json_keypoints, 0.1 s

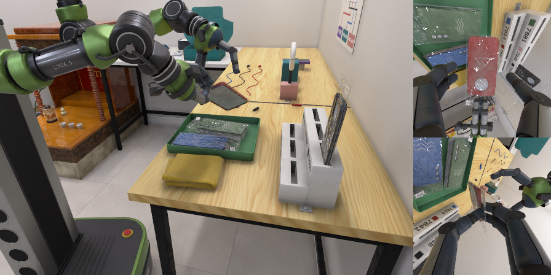R 543 -71 1001, 46 81 -37, -30 53 79, 0, tips 0 -5 143, 12 6 145, -12 6 146. L 579 36 996, 28 -48 -83, 83 -31 46, 87, tips 0 53 145, 12 -52 147, -12 -52 147. Base. Camera 568 -723 1203, -4 88 -47, 100 2 -4
{"right": {"points": [488.6, -168.0, 1045.8, 546.3, -76.3, 993.3, 540.4, -65.7, 1009.2], "thumb": [0.0, -4.8, 143.2], "index": [11.5, 6.4, 145.5], "middle": [-11.5, 6.1, 145.8]}, "left": {"points": [545.5, 94.1, 1095.2, 623.9, 19.7, 1020.5, 534.8, 52.9, 970.9], "thumb": [0.0, 52.6, 145.4], "index": [11.5, -51.8, 146.9], "middle": [-11.5, -51.8, 146.9]}, "base": [0.0, 0.0, 0.000]}

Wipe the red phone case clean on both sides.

{"right": {"points": [480.9, -167.9, 1076.1, 540.4, -89.9, 1006.1, 533.4, -76.0, 1018.7], "thumb": [0.0, 19.7, 127.7], "index": [11.5, -15.6, 133.5], "middle": [-11.5, -16.8, 132.8]}, "left": {"points": [551.1, 105.1, 1109.7, 617.9, 30.0, 1024.9, 534.0, 81.2, 981.5], "thumb": [0.0, 52.9, 145.3], "index": [11.5, -52.1, 147.0], "middle": [-11.5, -52.1, 146.9]}, "base": [0.2, 0.0, 0.000]}
